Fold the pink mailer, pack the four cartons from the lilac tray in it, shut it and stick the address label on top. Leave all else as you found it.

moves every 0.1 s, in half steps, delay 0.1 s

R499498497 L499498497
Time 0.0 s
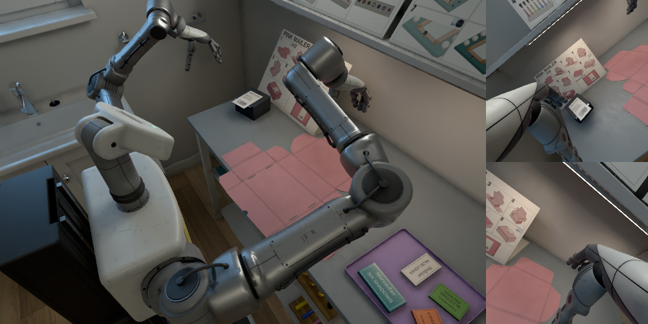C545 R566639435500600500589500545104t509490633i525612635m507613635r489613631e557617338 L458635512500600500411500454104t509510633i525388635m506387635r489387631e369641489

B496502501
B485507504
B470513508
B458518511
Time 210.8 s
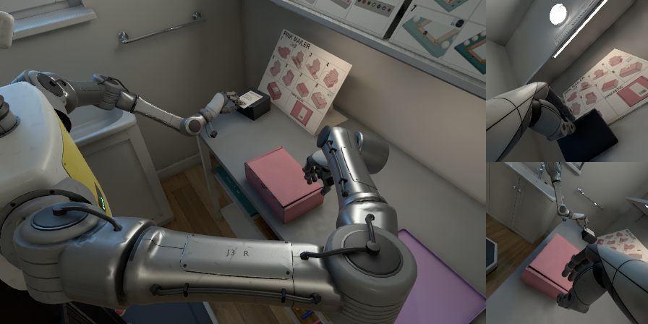C545 R544669391500600500453500588033t515527634i525575635m507575635r488576632e532594290 L484689524563550560464587466000t517459635i525443636m506442635r489445633e369641483

Lt501490497i499506498r500504498
Lt501490497
Lt501490497r500503499
Lt501490497
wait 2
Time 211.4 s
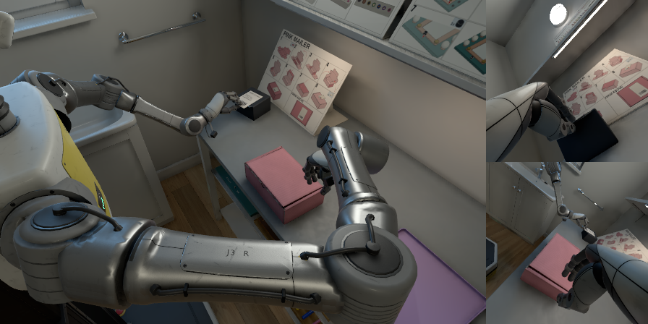C545 R544669391500600500453500588033t515527634i525575635m507575635r488576632e532594290 L484689524563550560464587466000t517459635i525444636m506443635r488446632e369641483

L498488495
L491470490
L481452482
L471436471
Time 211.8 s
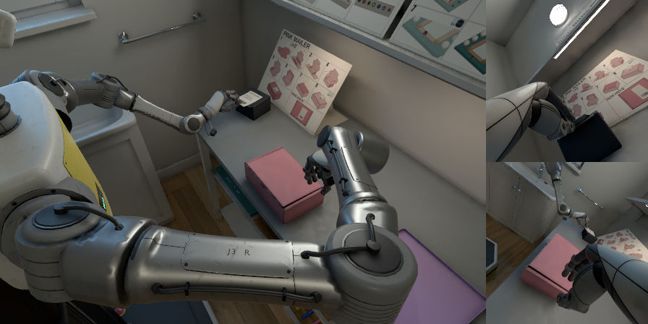C545 R544669391500600500453500588033t515527634i525575635m507575635r488576632e532594290 L483684522562550560463586465000t517457634i525444635m507443635r488448631e366638485

L468426468e459460516
L467426465e464458516
L463430464500500500500e462456513
L460428460497500503500t500492497
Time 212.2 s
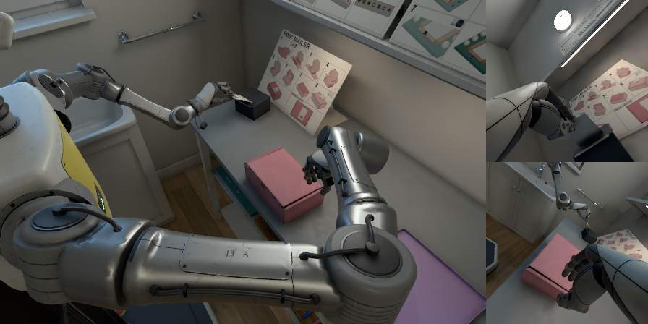C545 R544669391500600500453500588033t515527634i525575635m507575635r488576632e532594290 L475669515562551559463586465000t517456634i525444635m507443635r488449631e356629488

L453428451493500508500t500492497
L447430440488500513500t500492498
L460438428488502513500t500492498e467446508
L488454413492504510500t500492498e500478506
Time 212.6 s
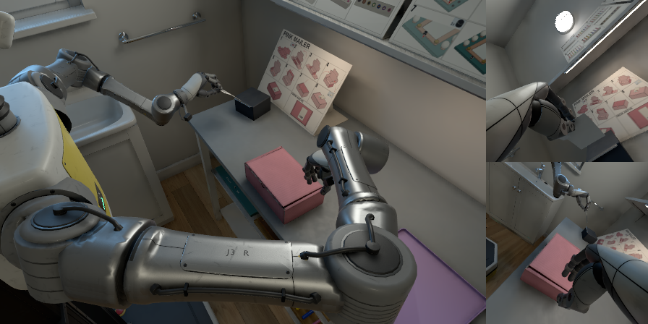C545 R544669391500600500453500588033t515527634i525575635m507575635r488576632e532594290 L466656503558560555457580459000t517456634i525444635m507443636r488449631e346616489

L521470405496504505500t500492497e533524503
L547484405500506500500t500493497e557558497
L559494407501508496500t500493497e573574490
L561496406504508495500t500493497e579578486
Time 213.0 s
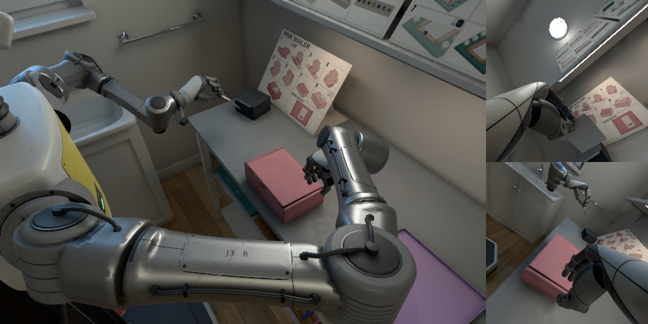C545 R544669391500600500453500588033t515527634i525575635m507575635r488576632e532594290 L473652483560561552454579460000t517456634i525444635m507443635r488449631e356625489

L561496406505508493500t500492498e585574480
L561494408505508493500t500492498m500503499e588568475
L561496408504508495500t500492498e589562471
L561496408502508494500t500492497e591558466
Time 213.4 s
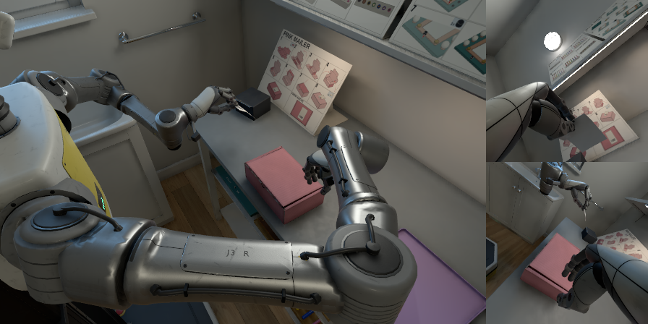C545 R544669391500600500453500588033t515527634i525575635m507575635r488576632e532594290 L487651464565557550455582465000t517456634i525444635m507443636r488449631e374640484

L561496408502508494500t500492497e591552461
L560496410504508495500t500492497e591546457
L561496408504508495500t500492497e590540454
L561496408502508494500t500492497e588534452
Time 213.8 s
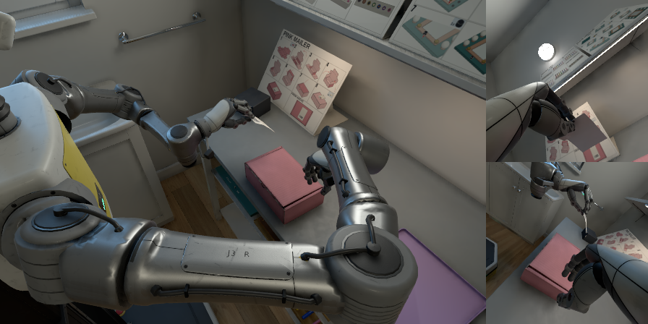C545 R544669390500600500453500588033t515527634i525575635m507575635r488576632e532594290 L500650445569553549456585469000t517456634i525444635m507443636r488449631e393650475

L560496410502508494500t500492497e586528448
L559498412504508495500t500492498i499504499e580522446
L560498410504510495500t500492498e579518443
L558500409504510495500t500492497e576514440
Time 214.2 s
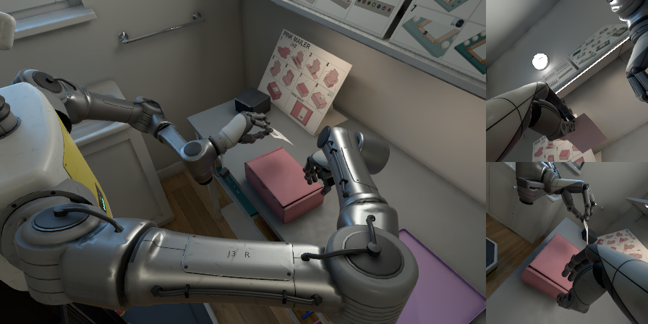C545 R544669390500600500453500588033t515527634i525575635m507575635r488576632e532594290 L514650426574550546458587474000t517456634i525444636m507443636r488449631e410656463

L548522424502508494500t500492497e557516445
L534556449t500492497e529520455
L515564474t500492497e507518471
L504536491500502500500t500492497
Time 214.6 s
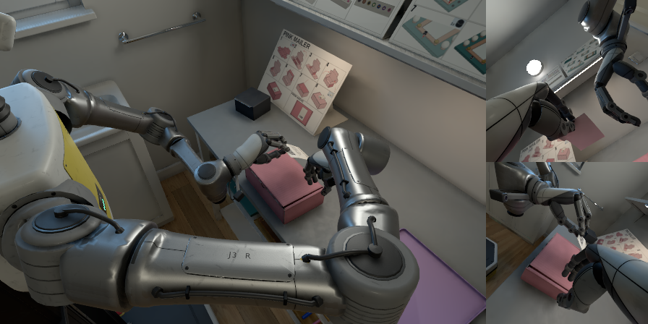C545 R544669390500600500453500588033t515527634i525575635m507575635r488576632e532594290 L522659414576547545459588476000t517457634i525444636m507443636r488449631e418660453

Lt499492497
Lt499492497
Lt499492497
L496508499t499492497
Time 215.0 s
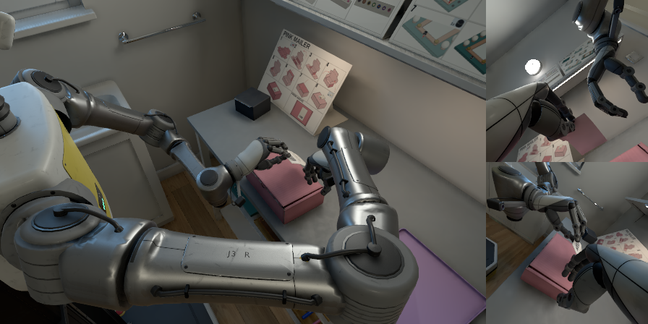C545 R544669390500600500453500588033t515527634i525575635m507575635r488576632e532594290 L522660414576547544459588477000t517457634i525444636m507443636r488449631e417660453

L493528497t499492497
L487542495t499492497
L483546493t499492497
R488504523 L481544493t499492498
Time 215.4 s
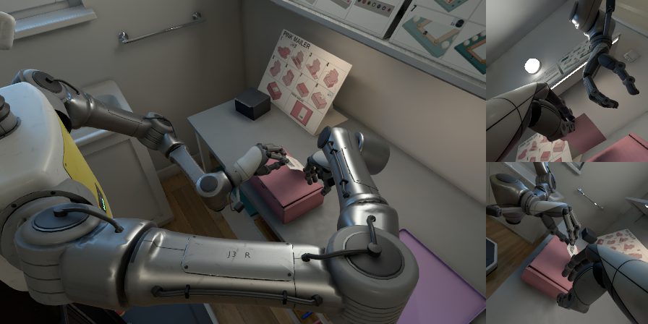C545 R544669390500600500453500588033t515527634i525575635m507575635r488576632e532594290 L521668413576547544459588477000t517457634i525444636m507443636r488449631e415663451

R475514563 L480544492t499492498e489512491
R465524594 L477542488t499492498e490512492
R461530603 L478542491t499492497
R460542588e493532588 L480542490t499492497
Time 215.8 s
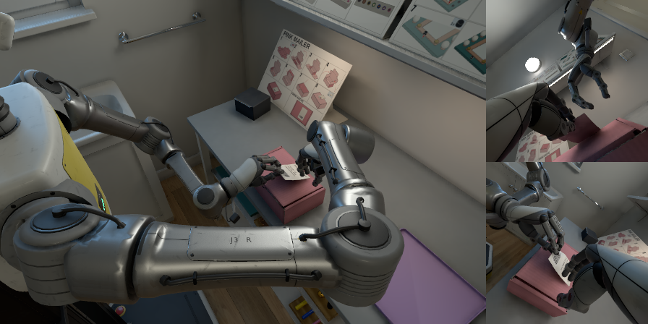C545 R539674407499600500453500588033t515527634i525575635m507575635r488576632e532598305 L517677411577547544459588477000t517456634i525444636m507443636r488449631e412666449

R464556563e489536569 L482540491t499492497
R474560537e490538548 L490528494t500496499i500502499m500501499
R486554514 L497510497t500500501i500499500m500500501
R495536502 L500496500t500501500m500499500r500500499
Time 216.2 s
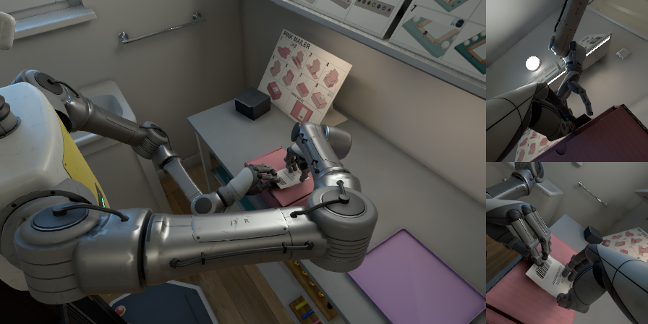C545 R533685416499600500453499588032t515527634i525573634m507575635r488576632e530604315 L515683409577547544459588477000t517458635i525444636m507443636r488447632e410668447

R500526496i500502501 L502492501i500499500m500499500r500500499
L504494501t500499499r500501500
Ri500503502 L502492501r500500501
L502492501t500501499i500497500m500497500r500497500
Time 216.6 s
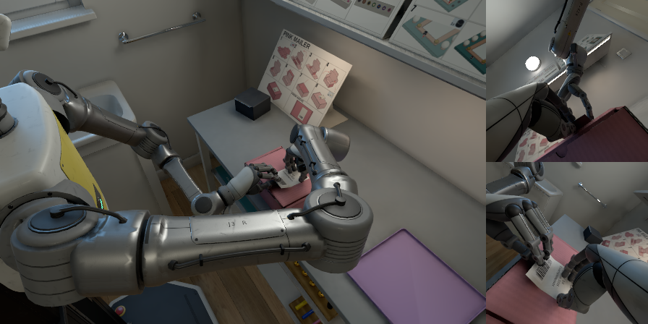C545 R533685417499600501453499588032t515526634i525573634m507575635r488576632e530605315 L515682410576547544459588477001t517459635i525443636m507442636r488447632e411668448

Rt500501500i500504502 L504492501t499505499i500492500m500493500r500491500
Ri500505503 L501490498t500502499i500495500m500496500r500495500
Ri500506503 L495490496t499504499i500494500m500495500r500492500
L490490494i500498500m500498500r500494500
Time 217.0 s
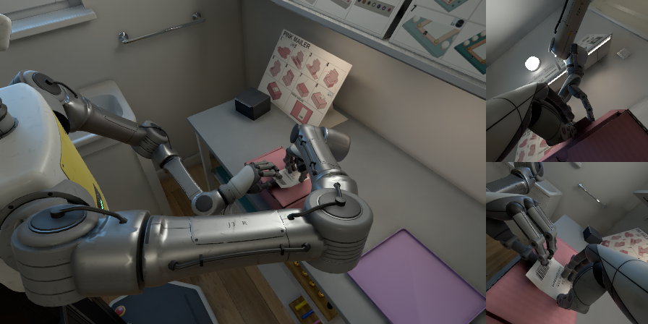C545 R533685417499600502453498588032t514525634i525571635m507575635r488576632e530606315 L515681410576547544459588476013t516466634i525437636m507437636r488440631e411668448

Rt500502500i500508502 L486490492t499504499i500495500m500495500r500491500
Ri500509502 L485488490t500500499i500497500m500497500r500495500
L481488488t500502499i500495500m500495500r500494500
Rt500502500i499509502 L481488488t500499499i500498500m500497500r500497500
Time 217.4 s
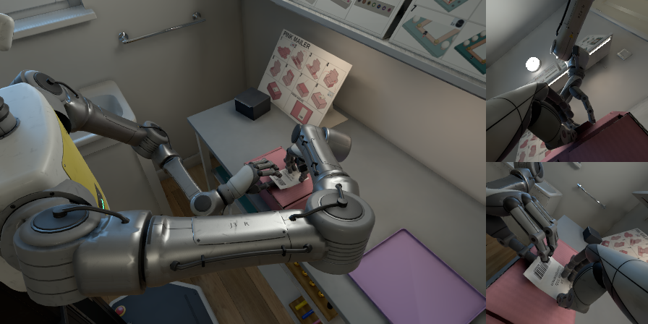C545 R533685417498600502453498588031t515527634i525573635m507575635r488576632e530606315 L514680409577547544459588477024t515472635i525432635m507432635r488432631e410668448

L481488488t500502498i500495500m500495500r500495500
L483490489t499504498i500493500m500493500r500493500
Rt500499500 L484496491t499508500i500490500m500490500r500490500
L491500496t499507501i500491500m500491500r500491500e499498502
